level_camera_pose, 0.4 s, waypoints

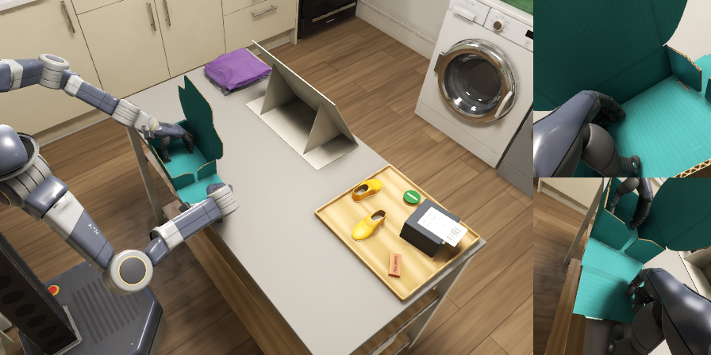R -160 1113 822, -2 100 7, -23 -7 97, 29, tips 16 16 107, 16 78 107, 6 43 74, -10 40 66, -21 39 60. L -300 1093 1043, 12 98 -13, -86 4 -51, 62, tips 16 -7 124, 21 -84 126, 4 -85 125, -12 -86 122, -27 -88 109. Base. Camera 1111, 0 76 65, 100 0 0
R460778456498600507477493597029t500500500i500500500m500500500r500500500l500500500 L425773511512598487414504449062t500500500i500500500m500500500r500500500l500500500 B500500500

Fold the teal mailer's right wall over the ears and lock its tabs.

R458779459498600508477492597030t501499500i500501500 L425776511512599488414504448060t500499501 B500500501
